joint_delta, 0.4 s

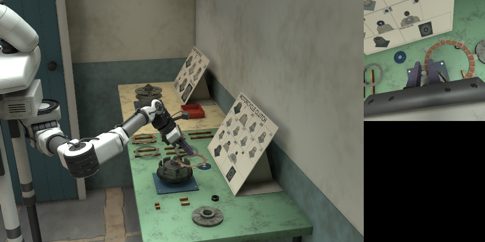R joints 71 95 -79 123 68 -74 -121, 769 -65 139, 61 -2 -79, -4 -100 -1, 16. Torso joints 613. Base. Camera 483 -1480 848, 17 91 -38, 98 -18 -1

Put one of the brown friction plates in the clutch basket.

R477502499602478459602484 B500500500
